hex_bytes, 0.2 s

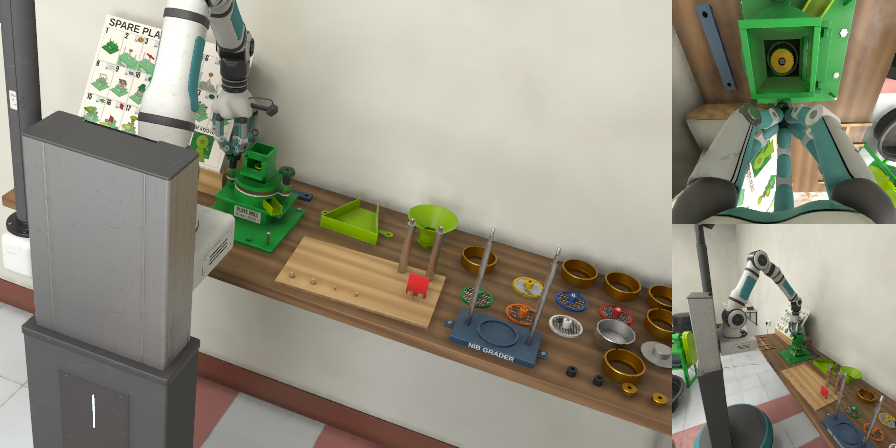R -120 950 1796, 6 100 -2, -97 5 -23, 14, tips 0 -15 147, 14 -4 147, 9 12 147, -9 12 146, -14 -5 147. Base. Camera 1119, 7 53 84, 99 -13 0

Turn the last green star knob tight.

7FA7FA7FD7F07F3309E9B800800800800800800800800800800800800800800800800800800
